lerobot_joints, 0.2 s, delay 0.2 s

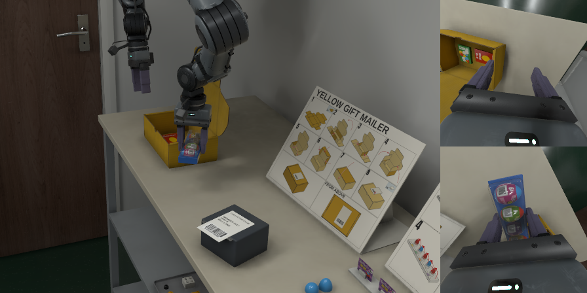R joints 18 52 -84 110 -39 -53 60, 167 -217 113, 0 0 -100, -86 52 0, 52. L joints 9 60 -78 116 -26 -38 107, 148 189 141, 0 -27 -96, 0 96 -27, 80. Torso joints 745. Base. Camera -409 -1643 863, 38 82 -44, 91 -40 4
{"right_j1.pos": 18.0, "right_j2.pos": 52.0, "right_j3.pos": -84.1, "right_j4.pos": 110.0, "right_j5.pos": -39.1, "right_j6.pos": -52.7, "right_j7.pos": 60.1, "right_grip.pos": 55, "left_j1.pos": 9.4, "left_j2.pos": 59.7, "left_j3.pos": -78.2, "left_j4.pos": 116.3, "left_j5.pos": -26.4, "left_j6.pos": -38.3, "left_j7.pos": 106.8, "left_grip.pos": 85, "t1.pos": 745.2, "forward.pos": 0.0, "left.pos": 0.0, "turn_left.pos": 0.0}

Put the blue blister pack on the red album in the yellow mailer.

{"right_j1.pos": 22.5, "right_j2.pos": 38.7, "right_j3.pos": -85.4, "right_j4.pos": 105.2, "right_j5.pos": -52.3, "right_j6.pos": -57.3, "right_j7.pos": 57.4, "right_grip.pos": 51, "left_j1.pos": 9.5, "left_j2.pos": 63.2, "left_j3.pos": -79.3, "left_j4.pos": 119.8, "left_j5.pos": -22.0, "left_j6.pos": -36.5, "left_j7.pos": 95.6, "left_grip.pos": 82, "t1.pos": 745.3, "forward.pos": 0.0, "left.pos": 0.0, "turn_left.pos": 0.0}
